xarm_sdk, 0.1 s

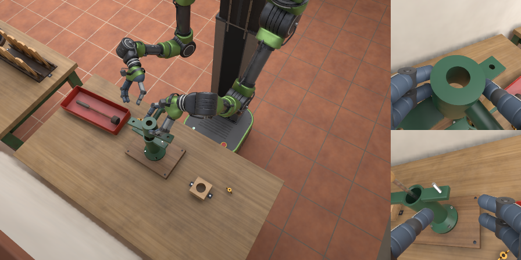R 532 -207 1089, 77 29 -57, 16 -95 -27, 50, tips 0 -34 146, 12 33 147, -12 33 147. L 637 6 1236, 71 -47 -53, -55 -84 0, 48, tips 0 34 145, 12 -31 145, -12 -32 146. Base. Camera 930 396 2101, -37 -25 -89, -54 84 -1
right.set_servo_cartesian([531.8, -206.6, 1088.9, -154.3, -50.8, -11.1])
right.set_gripper_position(334)
right.move_thumb(0.0, -33.8, 145.8)
right.move_index(11.5, 32.8, 146.9)
right.move_middle(-11.5, 33.0, 146.6)
left.set_servo_cartesian([636.9, 5.9, 1235.5, 180.0, -57.9, -33.3])
left.set_gripper_position(326)
left.move_thumb(0.0, 34.3, 145.1)
left.move_index(11.5, -30.5, 145.4)
left.move_middle(-11.5, -32.0, 146.2)
base.move(0.0, 0.0, 0.0)

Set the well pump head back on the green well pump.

right.set_servo_cartesian([525.1, -222.3, 1063.8, -157.0, -41.4, -16.1])
right.set_gripper_position(337)
right.move_thumb(0.0, -33.7, 145.9)
right.move_index(11.5, 32.9, 146.9)
right.move_middle(-11.5, 33.1, 146.5)
left.set_servo_cartesian([616.4, -45.1, 1235.6, 179.1, -56.9, -38.6])
left.set_gripper_position(227)
left.move_thumb(0.0, 1.3, 134.1)
left.move_index(11.5, -6.5, 138.4)
left.move_middle(-11.5, -4.0, 137.2)
base.move(0.1, -0.1, 0.0)
